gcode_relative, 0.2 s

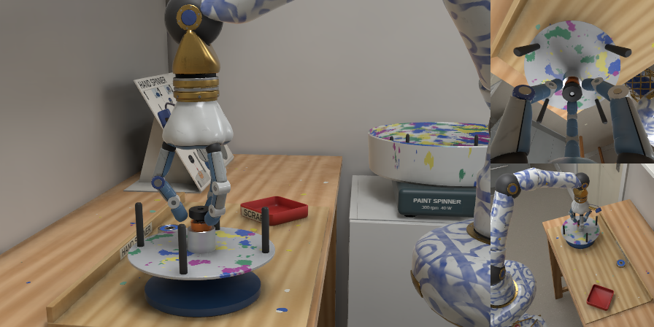R 542 141 127, 0 1 -100, -99 -14 0, 35, tips 0 -25 147, 22 13 147, -23 13 147. Camera 436 918 351, 6 -98 -20, -100 -5 -2

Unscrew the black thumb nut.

G91 G1 X0.0 Y0.0 Z0.0 A0.0 B0.0 C0.0 S27.9
M100 (thumb) 0.0 3.1 0.0
M100 (index) -2.0 -1.2 0.0
M100 (middle) 2.8 -1.2 0.0
